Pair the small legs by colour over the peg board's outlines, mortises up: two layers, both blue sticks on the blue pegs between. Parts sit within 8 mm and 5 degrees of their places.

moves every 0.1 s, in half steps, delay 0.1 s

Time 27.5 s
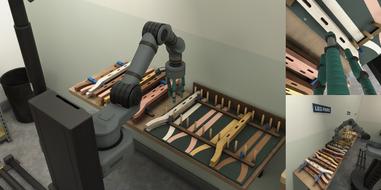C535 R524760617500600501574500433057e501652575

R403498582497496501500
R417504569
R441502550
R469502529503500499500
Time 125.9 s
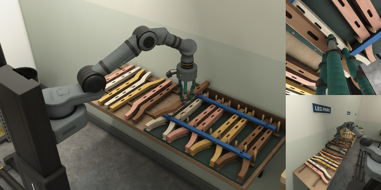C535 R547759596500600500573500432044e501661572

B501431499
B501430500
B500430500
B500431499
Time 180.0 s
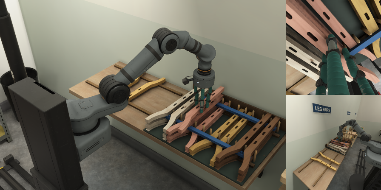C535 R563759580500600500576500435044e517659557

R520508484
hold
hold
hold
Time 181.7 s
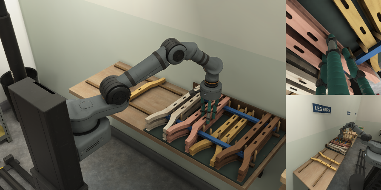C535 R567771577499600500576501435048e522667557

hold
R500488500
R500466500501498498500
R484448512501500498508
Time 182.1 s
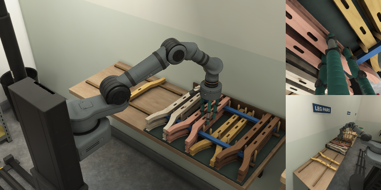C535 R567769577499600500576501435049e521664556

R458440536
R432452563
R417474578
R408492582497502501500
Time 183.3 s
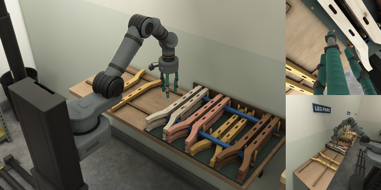C535 R516758623501600500574499433057e485649588

R407500584502502501500
R408502582
R407502584
R412514579500502500500
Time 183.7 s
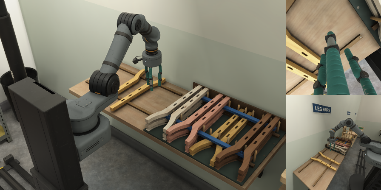C535 R496758641500600500573500432057e472652599

R419532574
R437546557
R465550531502500501500
R489538512
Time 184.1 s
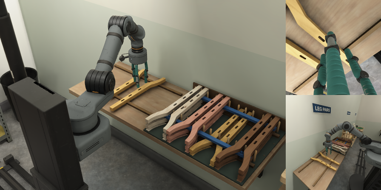C535 R479766656501600499572499431057e464661610

R502518501
hold
hold
hold
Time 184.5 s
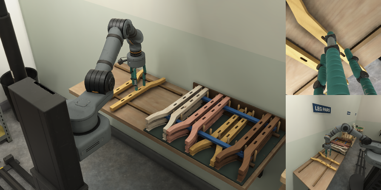C535 R479769656500600500572500431057e464662610

R502520501500502500500
R504540502
R501546503
R501542503
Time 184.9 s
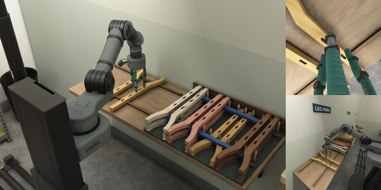C535 R479775656500600500572500430057e465667612

R500534500
R500526500
R500516500
hold
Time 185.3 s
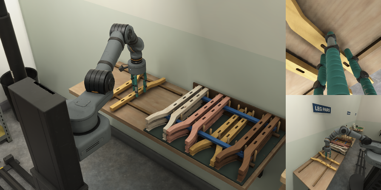C535 R479782657500600500572500430057e465671614

hold
R498498499500500500475
hold
R500500500
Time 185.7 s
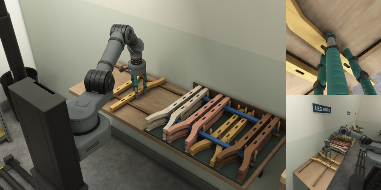C535 R479782657500600500572500430052e465671614

hold
hold
hold
hold
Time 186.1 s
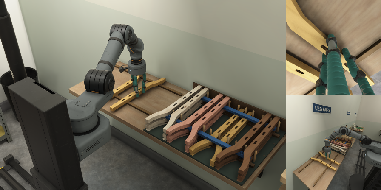C535 R479782657500600500572500430044e465671614

hold
R500480500
R503454499499502502500
R507422495499506502500
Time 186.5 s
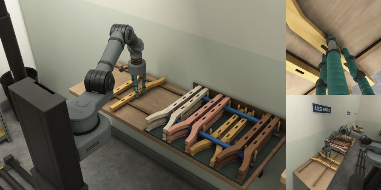C535 R479779657500600500572500430044e465668612

R518402483500516500500
R542410461500536500500
R565434439500558500500
R583466427499572502500
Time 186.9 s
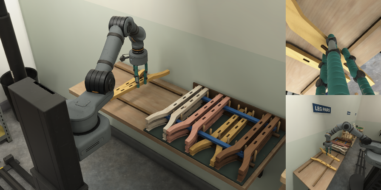C535 R486761651500600501556501417044e469654603

R588486421497578501500
R588498418497580501500
R588500418498578499500
R588498418498578499500
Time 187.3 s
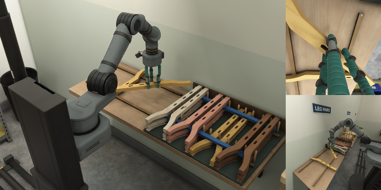C535 R505758633499600500500500400044e480650592

R589498419498578499500
R589500419498578499500
R588500418498578499500
R588498418498580499500
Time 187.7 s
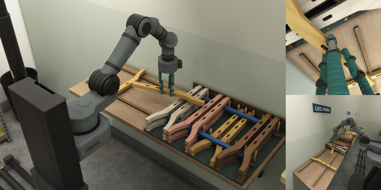C535 R524758615499600500443500418044e492650582

R589498419498578499500
R589500419498578499500
R588500421499578497500
R588498421499578497500
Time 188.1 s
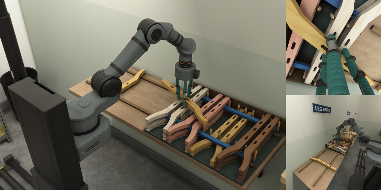C535 R544759597499600500406499466044e504653571

R588498418498578499500
R589500419498580499500
R589502419499578497500
R588502422499576497500
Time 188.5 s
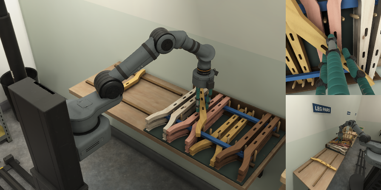C535 R563759579499600499403499526044e516661560

R580504427501570498500
R562510445501554498500
R542514464499534497500
R518508487499516497500
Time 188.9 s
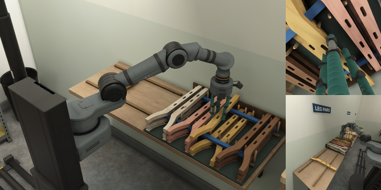C535 R579761565499600500426499567044e525672551

R505502498
R499498502
hold
hold
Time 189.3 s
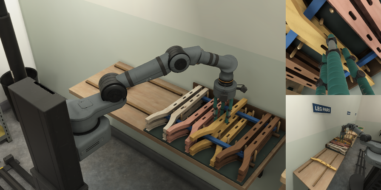C535 R580761564500600500429500570044e525672551

R502512501
R501524503500498500500
R501532503
R500532500
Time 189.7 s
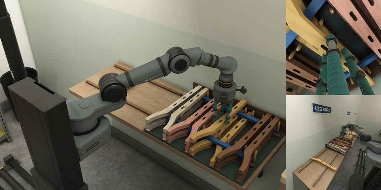C535 R580765564499600500428500569044e526675551

R500528500
R500520500
R500510500
hold
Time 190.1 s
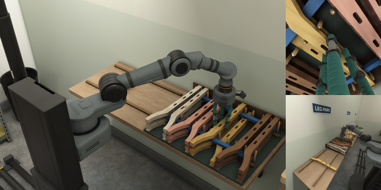C535 R581771564500600501428500569044e526678551

hold
R498504499499500502510
R498504499499500502508
R498502499
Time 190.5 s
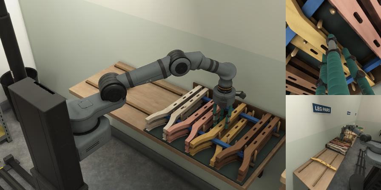C535 R580771564500600500428500569048e526678551

hold
R500494500
R500476500
R495456504497496501506
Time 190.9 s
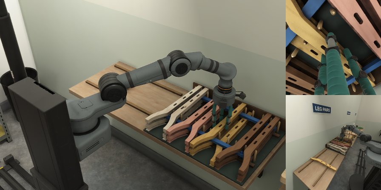C535 R580770564499600500428500569052e526677551

R471446525497478501500
R442446553500456500500
R421464575502440501500
R410484583499432502500
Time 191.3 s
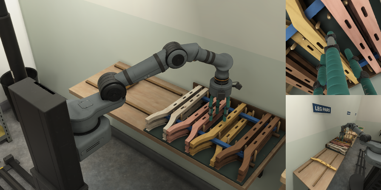C535 R572759572500600500414500551058e518663558

R407498584499430502500
R404500585501430503500
R404500585501430503500
R406498586499430502500
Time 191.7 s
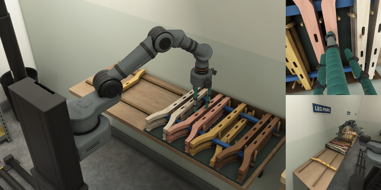C535 R551758591500600499400500501058e504654571

R407500584501430503500
R407500584501430503500
R407500584502430501500
R406500586502430501500
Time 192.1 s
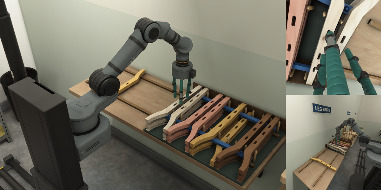C535 R531758609500600499414499449058e492650582

R406500586501430503500
R407500584501430503500
R407500584502430501500
R407500584502430501500
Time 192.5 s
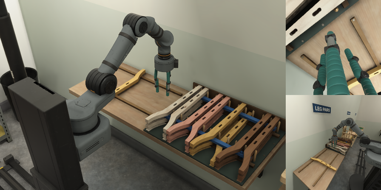C535 R510758628499600499452499412058e479650593

R406500586501430503500
R406500586501430503500
R407500584502428501500
R407500584502428501500
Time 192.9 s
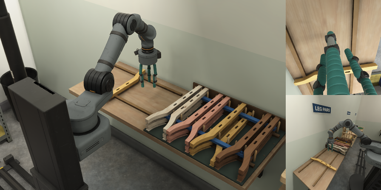C535 R490758647499600499505499400058e467654604

R408502587502430501500
R409506585502430501500
R413522580502434501500
R423538570502442501500
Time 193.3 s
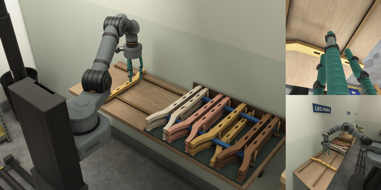C535 R469759665500600499555499417058e455665615

R447548547501462503500
R477548522502482501500
R498530508
hold
